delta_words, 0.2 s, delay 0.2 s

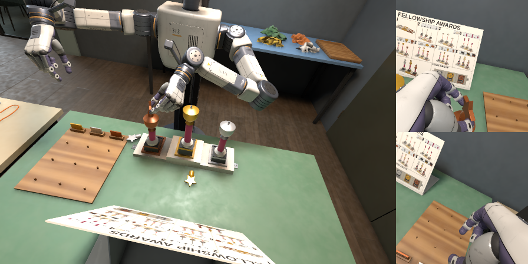R -396 345 575, 26 96 -2, -10 1 -99, 22, tips 15 21 124, 15 73 126, 6 44 74, -10 40 66, -21 39 60. L -106 410 525, -71 68 -21, -26 4 97, 12, tips 15 -28 124, 15 -66 126, 7 -44 66, -10 -42 59, -21 -41 53. Base. Camera 1417, 8 69 72, 99 -12 0

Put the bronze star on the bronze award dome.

R right 57 down 69 away 1 tipaway 1 ccw 12 tipright 2 open 1t500500500i500500499m500500500r500500499l501500499 L right 3 up 3 away 1 open 10t500506500i500493499m500499505r500502504l500501502 B500500500
